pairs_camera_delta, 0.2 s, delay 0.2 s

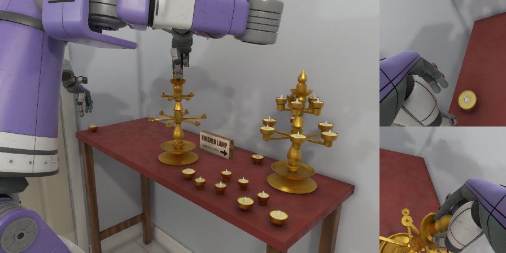R -39 -169 1038, -1 96 29, -2 -29 96, 17, tips 14 29 124, 24 61 125, 6 62 125, -10 40 61. L -458 -66 1372, 0 94 33, -13 33 -94, 46, tips 15 -16 125, 24 -78 125, 6 -77 125, -10 -40 66. Base. Camera 431, 1 -96 -29

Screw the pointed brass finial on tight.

R: position x=+1 y=+0 z=+0 rotation rx=+0.0 ry=+18.8 rz=+5.5 grip=-15 thumb thumb_x=+5 thumb_y=+33 thumb_z=-14 index index_x=-3 index_y=-16 index_z=-6 middle middle_x=+0 middle_y=-16 middle_z=-8 ring ring_x=+0 ring_y=+0 ring_z=-3 | L: position x=+0 y=+0 z=+0 thumb thumb_x=+0 thumb_y=+0 thumb_z=+0 index index_x=+0 index_y=+0 index_z=+0 middle middle_x=+0 middle_y=+0 middle_z=+0 ring ring_x=+0 ring_y=+0 ring_z=-1 | base forward=+0 left=+0 turn_left=+0.0
